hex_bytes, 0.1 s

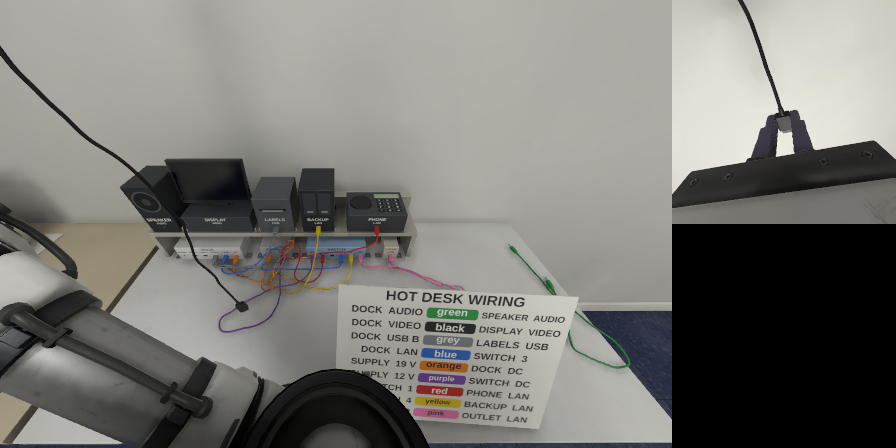R -330 -181 273, -17 31 94, -98 0 -18, 19. Base. Head 0 43. Camera 625, 0 68 73, 100 0 0

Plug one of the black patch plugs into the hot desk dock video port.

800800800800800800FFF800800800800800
